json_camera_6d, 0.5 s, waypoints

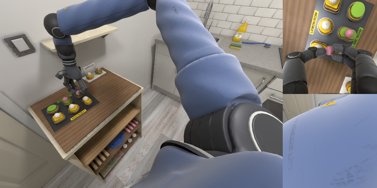R -381 -7 683, -9 81 58, -89 -32 32, 16, tips 0 -22 159, 15 16 160, -15 18 161. Base. Camera 563, 0 -70 -71
{"arm": {"position": [-0.381, -0.007, 0.683], "rotation": [-0.441, 0.488, -0.753, -0.894, -0.319, 0.315], "gripper": 0.016, "thumb": [0.000, -0.022, 0.159], "index": [0.015, 0.016, 0.160], "middle": [-0.015, 0.018, 0.161]}, "base": [0.000, 0.000, 0.000]}

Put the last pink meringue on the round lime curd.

{"arm": {"position": [-0.477, 0.035, 0.641], "rotation": [-0.182, 0.553, -0.813, -0.982, -0.137, 0.127], "gripper": 0.001, "thumb": [0.000, -0.019, 0.158], "index": [0.015, 0.015, 0.160], "middle": [-0.015, 0.015, 0.159]}, "base": [0.000, 0.000, 0.000]}
